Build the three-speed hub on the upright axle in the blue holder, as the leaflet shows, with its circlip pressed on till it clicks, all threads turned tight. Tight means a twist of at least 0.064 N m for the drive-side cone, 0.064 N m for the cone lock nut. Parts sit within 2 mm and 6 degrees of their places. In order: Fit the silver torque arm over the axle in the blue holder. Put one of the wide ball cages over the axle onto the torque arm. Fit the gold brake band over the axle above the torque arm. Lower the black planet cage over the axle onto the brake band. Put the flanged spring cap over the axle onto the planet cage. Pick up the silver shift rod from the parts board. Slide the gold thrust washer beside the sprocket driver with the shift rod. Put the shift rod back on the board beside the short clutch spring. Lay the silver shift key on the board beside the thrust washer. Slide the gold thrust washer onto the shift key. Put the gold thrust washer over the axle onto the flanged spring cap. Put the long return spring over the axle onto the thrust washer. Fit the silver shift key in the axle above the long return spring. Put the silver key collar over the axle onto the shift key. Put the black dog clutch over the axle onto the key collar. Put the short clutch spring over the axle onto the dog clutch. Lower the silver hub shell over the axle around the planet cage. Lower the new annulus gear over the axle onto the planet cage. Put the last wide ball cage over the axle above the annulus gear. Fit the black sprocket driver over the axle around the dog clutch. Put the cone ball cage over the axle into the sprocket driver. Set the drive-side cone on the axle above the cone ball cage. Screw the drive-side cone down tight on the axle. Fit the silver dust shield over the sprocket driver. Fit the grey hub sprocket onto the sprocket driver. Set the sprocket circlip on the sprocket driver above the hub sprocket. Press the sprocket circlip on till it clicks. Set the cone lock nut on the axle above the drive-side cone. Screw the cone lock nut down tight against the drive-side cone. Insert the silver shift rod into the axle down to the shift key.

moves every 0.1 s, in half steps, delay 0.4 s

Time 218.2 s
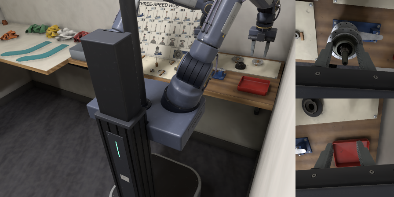C536 R621634507500600500586500449046e571536460 L562635528500600500586500449047e489548532

L471446504500506500500e466482504
L454468506500510500500e456482511
L437494508500516500500
L423520508500520500500
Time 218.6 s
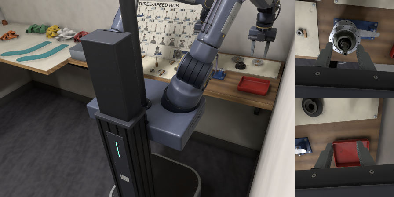C536 R621634507500600500586500449046e571536460 L561628528500600500586500449047e486545531

L411540510500522500500
L405550512500524500500
L403552513500524500500
L403554511500524500500
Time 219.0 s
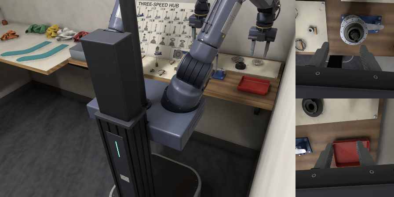C536 R621634507500600500586500449046e571536460 L553621529500600500582500443061e477541532

L403554511500524500500
L406552510500524500500
L409554511501524502500
L415556510501522502500
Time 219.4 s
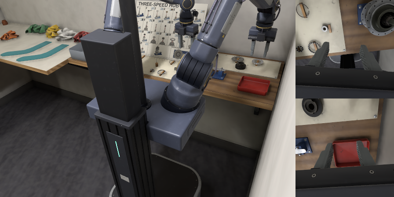C536 R621634507500600500586500449046e571536460 L535630532501600500571500430061e464538534

L429556509500518500500
L446550505500514500500
L461542502500510500500
L479530502
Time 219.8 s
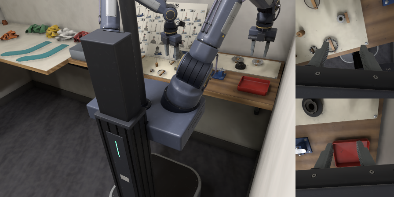C536 R621634507500600500586500449046e572536460 L516641534501600500558500419061e453536535

L491518500
hold
L499502498
hold
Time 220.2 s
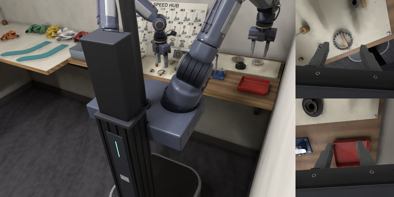C536 R621634507500600500586500449046e571536460 L505652535500600500549500413061e450537537

hold
hold
hold
hold
L501500497
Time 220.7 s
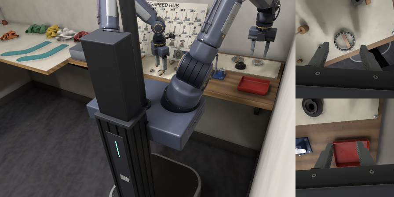C536 R621634507500600500586500449046e571536460 L504655536501600500549500413061e451538538

Le499506507
hold
L498498501
hold
L497504499
L496510497
L496520497
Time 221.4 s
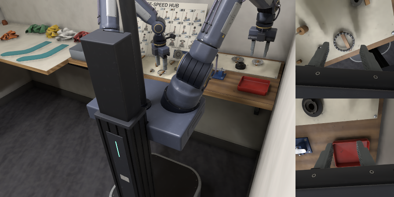C536 R621634507500600500586500449046e571536460 L504655535500600500549500413061e451538539

L495526498
L495528498
L497520499500500500500
L497514499
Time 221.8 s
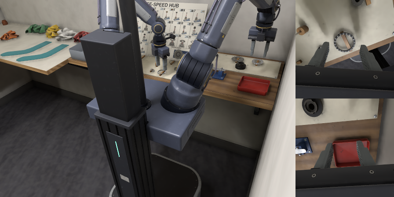C536 R621634507500600500586500449046e571536460 L504656536501600500549500413061e451539539

L499508498
hold
hold
hold
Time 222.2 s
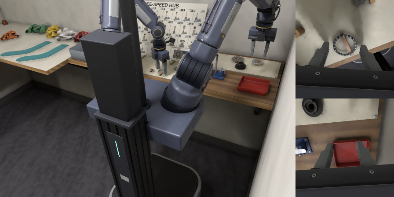C536 R621634507500600500586500449046e571536460 L503661535500600500549500413061e455541542

L497498499500500500460
L497498499500500500460
L497500499500500500460
hold
L500500500500500500460
L500498500500500500490
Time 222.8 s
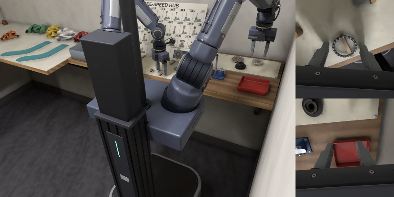C536 R621634507500600500586500449046e571536460 L503662535500600500549500413061e456541542

L499496498500500500490
L497492499500500500490
L499484498
L506470499
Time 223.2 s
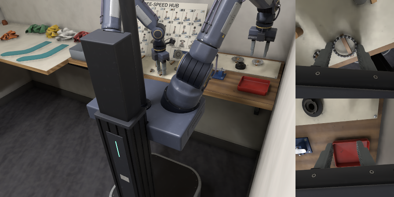C536 R621634507500600500586500449046e571536460 L503662536500600500549500413048e456541542

L519456497
L531442495
L546434493
L563432491
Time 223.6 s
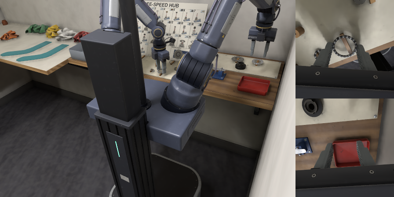C536 R621634507500600500586500449046e571536460 L504659535500600500549500413048e454540541

L576432490
L582434490
L584434489
L581436488
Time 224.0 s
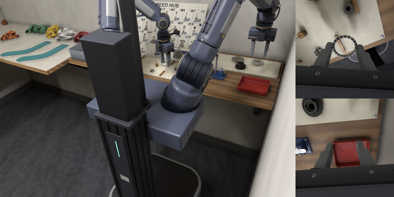C536 R621634507500600500586500449046e571536460 L511648535500600500549500413048e452538538

L584436489
L588436489
L588442489
L586452488e566524498
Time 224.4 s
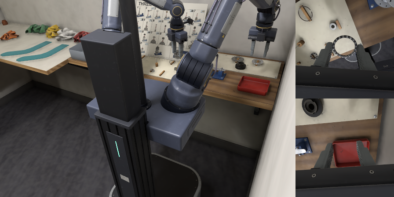C536 R621634507500600500586500449046e571536460 L530633532500600500549500413048e461538536

L580464490e568528497
L571474491e564526494
L556484492
L538494494
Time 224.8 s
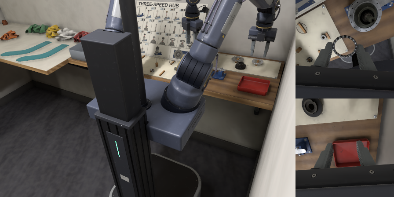C536 R621634507500600500586500449046e571536460 L546622531500600500549500413048e470540535

L523498497
hold
hold
hold
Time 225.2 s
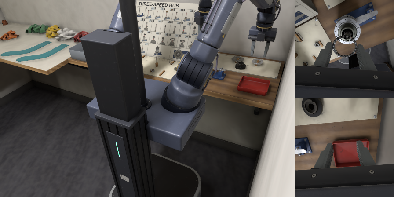C536 R621634507500600500586500449046e571536460 L561618529500600500549500413048e484546534

hold
hold
hold
L496498500
hold
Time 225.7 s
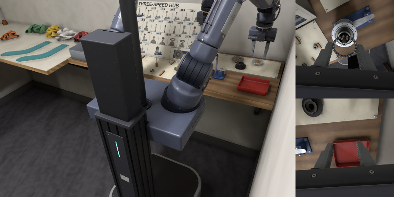C536 R621634507500600500586500449046e571536460 L563618529500600500549500413048e485546533

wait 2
L497504499
L495510498
L494522496
L494534496
L495546498
L495550498
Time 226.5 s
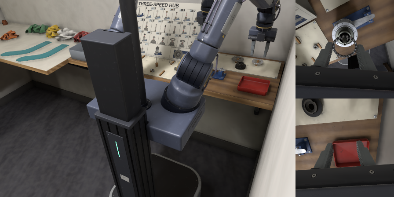C536 R621634507500600500586500449046e571536460 L562618529500600500549500413048e485546534

L497546499
L497540499
L497530499
L496522500
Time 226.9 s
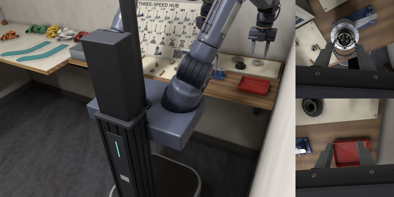C536 R621634507500600500586500449046e571536460 L562625528500600500549500413048e486547535

L496516500
L497510499
hold
hold
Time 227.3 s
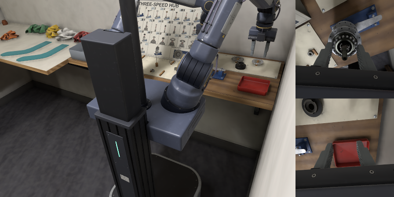C536 R621634507500600500586500449046e571536460 L562633528500600500549500413048e488549536

hold
L497498499500500500510
hold
hold
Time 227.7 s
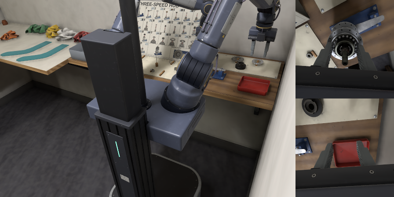C536 R621634507500600500586500449046e571536460 L562636528500600500549500413048e488550536

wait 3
R496500505 L497494499
R494506510 L497484499
R490512521 L497468499
R487520531 L498452501
R483530547 L493436504502502499479
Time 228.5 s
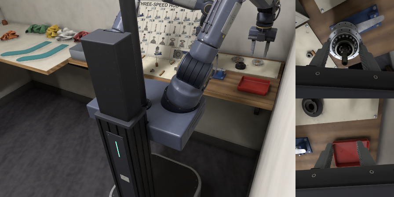C536 R621634507500600500586500449046e571536460 L562636528500600500549500413058e488550536

R480540557 L483430506e472482498
R476546568 L468432512500506500500
R475546569 L450446521500508500500
R475542566 L431462528500512500500
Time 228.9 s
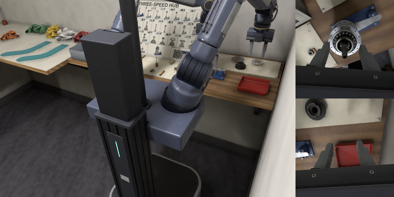C536 R620637511500600500586500449046e572538464 L562630528500600500549500413058e487548535

R480534553 L414484535500516500500
R487526540 L405502539499518503500
R489518528 L402512541499518503500
R494508514 L404518540500516500500
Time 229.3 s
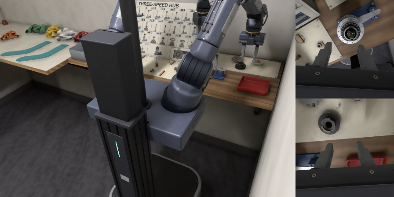C536 R615647526500600499586500449046e574545478 L554616532501600500545500411038e475542535

L403526543500518500500
L405530542500518500500
L406534541501518502500
L404534540501516502500
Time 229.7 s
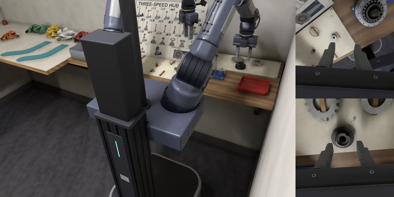C536 R613652533500600499586500449046e574548482 L538616539500600500535500406037e462539537

L404534540500516500500
L406532541500516500500
L408532540500518500500e446500487
L419528535501516502500
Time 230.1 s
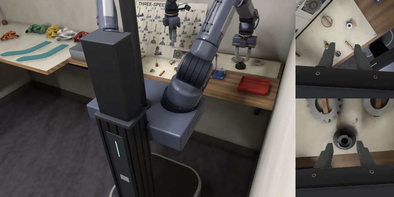C536 R613653534500600500586500449046e574549483 L519623547500600500523500403037e446536536

L431524528501512502500
L448518522500508500500
L464512514500506500500
L479506506
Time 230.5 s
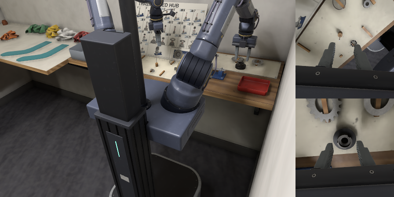C536 R613653534500600500586500449046e574549483 L500630556500600500511500401037e434535532

hold
hold
hold
hold
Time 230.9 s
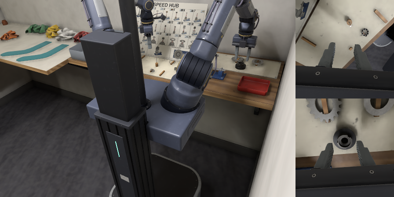C536 R613653534500600500586500449046e574549483 L489634561500600500504500400037e429535530

hold
hold
L501500497
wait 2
L499498498
R501500497
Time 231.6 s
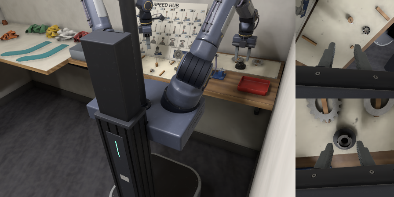C536 R613653534500600500586500449046e574549483 L488634561500600500504500400037e428535529

R499506498
R499512498
R497522499501500502500
R498528496
R498526496
